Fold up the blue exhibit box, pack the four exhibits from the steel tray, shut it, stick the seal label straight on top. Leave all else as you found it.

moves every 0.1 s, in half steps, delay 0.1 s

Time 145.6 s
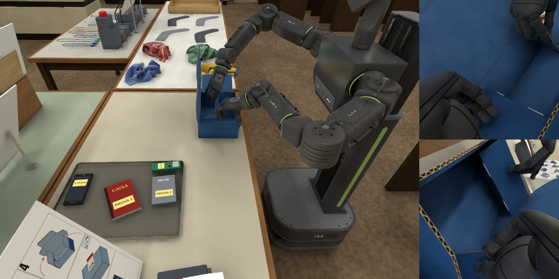C541 R502648497463593502491498400000t513532604i518543606m504541603r490541600l477539592e565579568 L514642451482598506590519460067t503526594i518447605m504446606r490445601l476412585e565600366

R500524500 Lt511493506r500504501
Lt510491506m500500499r500504501
Lt512490507r499505501
hold
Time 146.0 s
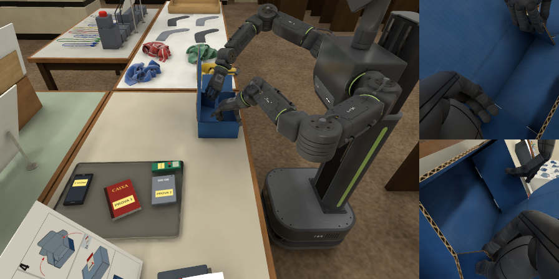C541 R502649497463593502491498400000t513532604i518543606m504541603r490541600l477539592e565579568 L514643451488599504591513460067t503526594i518446605m504446605r490446603l476412585e564598367

hold
hold
L497514500501512499500
L509508497500528494500
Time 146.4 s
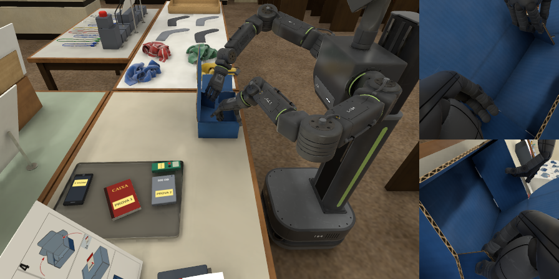C541 R502649497463593502491498400000t513532604i518543606m504541603r490541600l477539592e565580568 L515643451488599504590513458066t503525595i518446605m504446605r489446604l476412585e564598367

L511508495500540494500
L510510490500544497500t508502500r501499498
L504514490501546499500t506504497r501496499
L500518489501548499500t503506496r502494499
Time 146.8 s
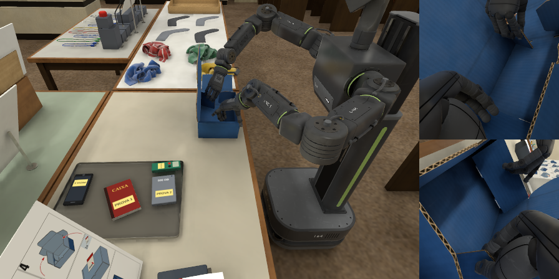C541 R502649497464593501490498400000t514533604i518543606m504541603r490541600l477540592e566579568 L517644450492600505578510438065t514524597i518446605m504446605r490445603l476412585e567597363

L493520487501548499500t500505496r501496498
L490524484501548499500t495501498r500500498
L486526486500548500500t492498500r499506498
L486524486499546499500t497498501m499501500e499506501
